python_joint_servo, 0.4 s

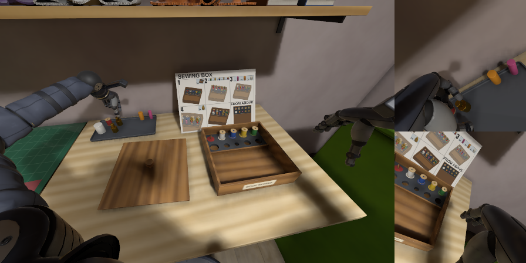R joints -22 130 32 118 105 -44 33, 494 -225 1036, 0 0 -100, 94 34 0, 96, tips 15 -12 123, 21 106 124, 4 106 125, -13 107 122, -28 104 102. L joints 83 80 -78 84 64 -67 44, 547 597 916, -1 -1 -100, -80 -59 1, 26, tips 15 -19 124, 15 -75 126, 6 -43 74, -10 -40 66, -21 -39 59. Torso joints 592. Base. Head 20 42. Camera 129 29 1310, 70 25 -67, 34 -94 0
right.servo_j([-0.382, 2.271, 0.564, 2.064, 1.834, -0.771, 0.580])
right.gripper.move(0.096)
right.move_thumb(0.015, -0.012, 0.123)
right.move_index(0.021, 0.106, 0.124)
right.move_middle(0.004, 0.106, 0.125)
right.move_ring(-0.013, 0.107, 0.122)
right.move_little(-0.028, 0.104, 0.102)
left.servo_j([1.448, 1.400, -1.362, 1.464, 1.117, -1.172, 0.768])
left.gripper.move(0.026)
left.move_thumb(0.015, -0.019, 0.124)
left.move_index(0.015, -0.075, 0.126)
left.move_middle(0.006, -0.043, 0.074)
left.move_ring(-0.010, -0.040, 0.066)
left.move_little(-0.021, -0.039, 0.059)
torso.move(0.592)
base.move(0.000, 0.000, 0.000)
head.move(0.348, 0.731)

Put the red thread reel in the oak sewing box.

left.servo_j([1.420, 1.342, -1.331, 1.146, 1.116, -1.117, 0.677])
left.move_index(0.015, -0.075, 0.125)
left.move_middle(0.006, -0.044, 0.074)
left.move_ring(-0.010, -0.041, 0.065)
head.move(0.347, 0.733)
